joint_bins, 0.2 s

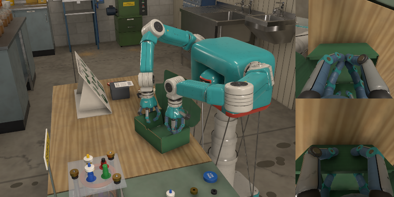R joints 120 20 -124 88 -44 45 95, 447 -21 45, -3 6 -100, -83 56 6, 35, tips 0 -26 121, 25 0 120, 0 22 120, -23 0 120. L joints 87 59 -79 115 -87 82 128, 415 195 92, 2 1 -100, 58 81 2, 5, tips 0 9 123, 9 0 123, 0 -9 123, -9 0 124. Torso joints 376. Base. Camera 911 1197 777, -32 -85 -43, -93 37 -3

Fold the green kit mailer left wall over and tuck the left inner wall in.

117 126 136 108 143 162 115 31 128 131 127 123 128 126 128 125 127 131 127 127 128 128 128 128 128 128 128 11 128 128 128 128 128 128 128 128 128 128 128 128 128 128 128 128
